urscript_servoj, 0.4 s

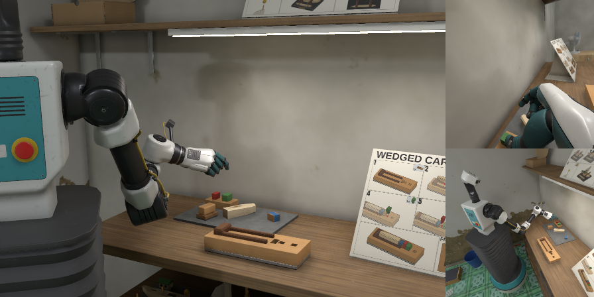R joints 23 15 78 -53 -86 128, 510 -509 956, 52 -55 -65, -55 -80 24, 38, tips 15 10 124, 15 83 126, 6 44 74, -10 40 66, -21 39 60. Torso joints 363. Base. Camera -1114 -220 1374, 96 -18 -21, -19 -98 -2
servoj([0.4077, 0.2571, 1.3647, -0.9226, -1.5032, 2.2417])
rq_move(154)
set_thumb([0.015, 0.010, 0.124])
set_index([0.015, 0.083, 0.126])
set_middle([0.006, 0.044, 0.074])
set_ring([-0.010, 0.040, 0.066])
set_little([-0.021, 0.039, 0.060])
set_torso([0.363])
set_base([0.000, 0.000, 0.0000])

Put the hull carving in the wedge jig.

servoj([0.6308, 0.3284, 1.0018, -0.5871, -1.8253, 2.5641])
set_thumb([0.015, 0.011, 0.125])
